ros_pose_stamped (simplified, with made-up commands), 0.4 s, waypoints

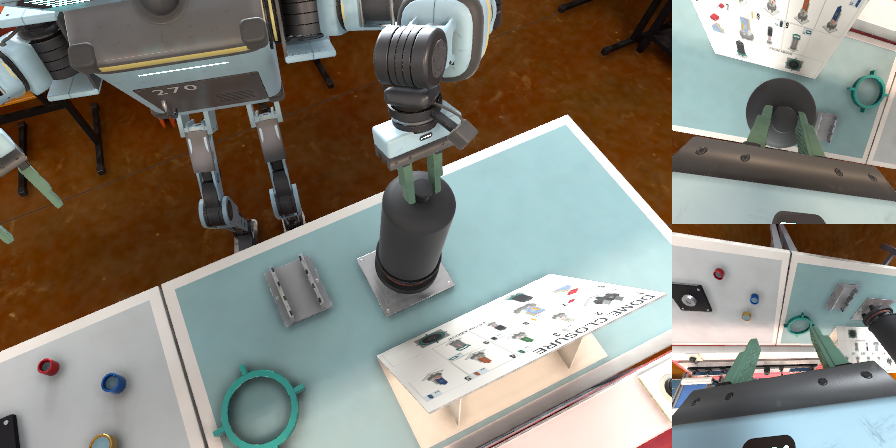R 495 -207 359, 34 25 -91, -58 81 0, 70. L 541 368 334, 33 9 -94, 27 -96 0, 32. Base. Camera 901 208 951, -47 3 -88, 16 99 -5
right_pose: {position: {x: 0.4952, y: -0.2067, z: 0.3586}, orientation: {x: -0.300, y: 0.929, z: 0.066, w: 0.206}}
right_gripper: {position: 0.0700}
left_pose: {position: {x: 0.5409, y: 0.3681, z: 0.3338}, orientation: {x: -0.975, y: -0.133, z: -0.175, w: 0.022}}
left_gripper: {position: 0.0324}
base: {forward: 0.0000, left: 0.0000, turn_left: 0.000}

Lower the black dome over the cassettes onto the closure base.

right_pose: {position: {x: 0.4951, y: -0.2069, z: 0.3585}, orientation: {x: -0.300, y: 0.929, z: 0.066, w: 0.206}}
left_pose: {position: {x: 0.5401, y: 0.3675, z: 0.3073}, orientation: {x: -0.976, y: -0.132, z: -0.174, w: 0.022}}
left_gripper: {position: 0.0001}
